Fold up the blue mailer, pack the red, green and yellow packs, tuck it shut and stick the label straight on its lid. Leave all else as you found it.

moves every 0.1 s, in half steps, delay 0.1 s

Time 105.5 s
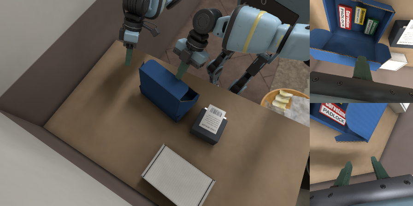C566 R460645364475586455503454411050e506635447 L510646343465586464572500431000e594584323

L476550475
L473544470
L474534472
L494506492
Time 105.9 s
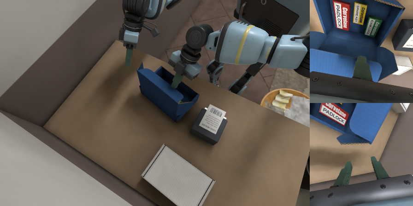C566 R460645364475586455503454411050e506635447 L505656338465587464572500431000e592590324

L518476517
L524452525
L519446518
L510440510
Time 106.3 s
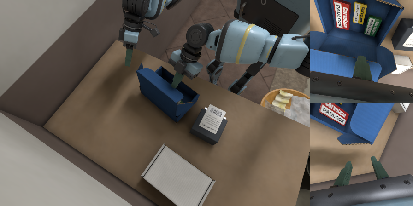C566 R460645364475586455503454411050e506635447 L507653340465586464572500431000e593588324

L501440502
L492440493
L488444487
L490466490
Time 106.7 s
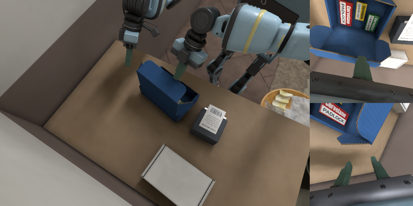C566 R460645364475586455503454411050e506635447 L507640340465586464572500431000e594581324

hold
hold
hold
hold
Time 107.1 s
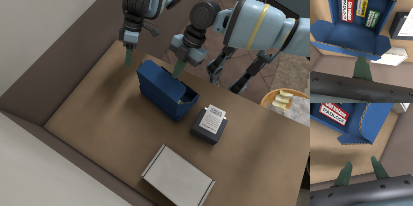C566 R460645364475586455503454411050e506635447 L506635339465587464572500431000e594580325

hold
L501502502
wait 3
R520508480 L504500485506490505540
R536516461 L508500471514478512540
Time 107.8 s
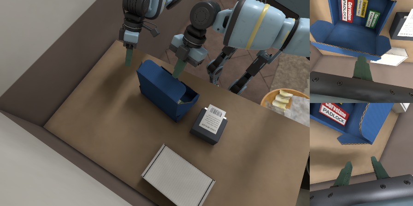C566 R460645364475586455503454411050e506635447 L506635339465587464572500431000e594580325

R526528458 L511500464518472514540
R503536470 L512500466518472514528
R490542477 L511500467518472514500
R488538481 L509500468518472514500
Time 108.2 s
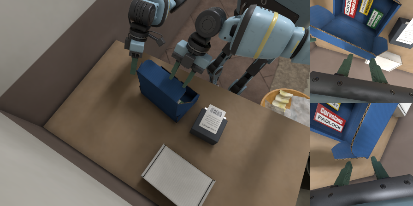C566 R464651356475586455503454411050e509637442 L508635332463587467583515446050e599582319

R493522488 L509502466516472515500
L511502464515472514500
R500500500 L512502466517474512500
L511504467518474514500
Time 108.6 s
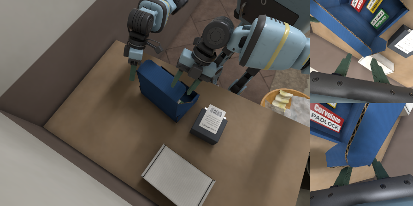C566 R463656354475586455503454411050e511637441 L510636325461587470590529467050e604584314

L509508466516472515500
L508516467515472514500
L507538470514476512500
L502560476512482509500e510532487
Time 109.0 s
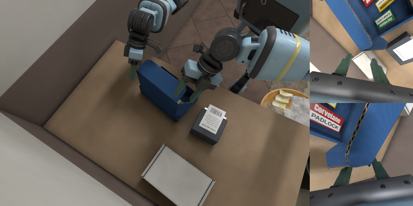C566 R463656354475586455503454411050e511637441 L513637318457586473590542490050e610587310

L493566480506490505500e499530496
L482558483
L478552487
L478550487
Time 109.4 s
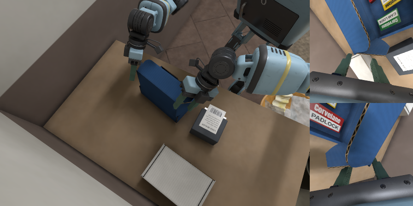C566 R463656354475586455503454411050e511637441 L511650313456586474589546501050e610594308

L486530491
L495510496
hold
hold
